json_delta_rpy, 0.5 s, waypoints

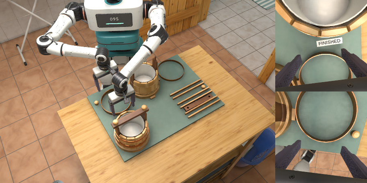R 399 -56 80, 0 0 -100, 49 -87 0, 112. L 564 35 70, 0 0 -100, 49 -87 0, 112. Base. Camera 1320 127 1282, -58 -1 -81, 2 100 -2

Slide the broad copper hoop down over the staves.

{"right": {"position": {"x": 0.0, "y": 0.0, "z": -11.0}, "rotation": {"roll": 0.1, "pitch": -0.1, "yaw": 0.0}}, "left": {"position": {"x": -0.1, "y": -0.1, "z": 0.0}, "rotation": {"roll": 0.0, "pitch": 0.0, "yaw": -0.1}}, "base": {"forward": -0.1, "left": -0.1, "turn_left": 0.0}}
